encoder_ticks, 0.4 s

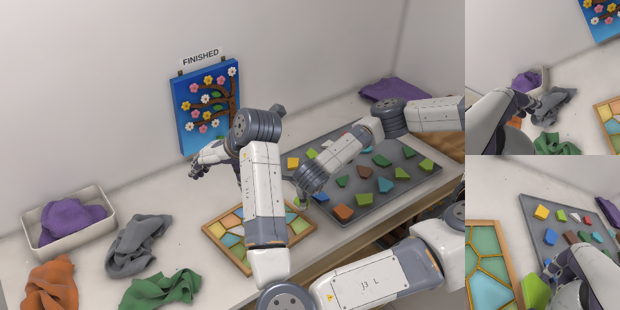R joints 65 4 -89 84 41 -115 138, 512 -7 77, 0 0 -100, 46 -89 0, 22, tips 15 21 124, 15 72 125, 6 45 62, -10 43 56, -22 42 51. L joints 67 53 -40 110 59 -97 40, 564 284 358, 0 0 -100, -100 0 0, 96, tips 15 12 123, 21 -106 124, 4 -106 125, -12 -107 122, -28 -104 102. Torso joints 748. Base. Camera 78 832 1028, 50 -59 -63, -79 -61 -5
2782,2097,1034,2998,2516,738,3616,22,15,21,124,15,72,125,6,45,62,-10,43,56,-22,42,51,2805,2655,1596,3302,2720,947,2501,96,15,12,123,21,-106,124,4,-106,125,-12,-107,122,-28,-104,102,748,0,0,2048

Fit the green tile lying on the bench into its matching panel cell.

2783,2087,1033,2984,2515,738,3612,7,15,32,122,16,61,123,6,45,62,-10,43,56,-21,41,51,2798,2661,1600,3295,2724,957,2492,96,15,12,123,21,-106,124,4,-106,125,-12,-107,122,-28,-104,102,748,11,32,2048
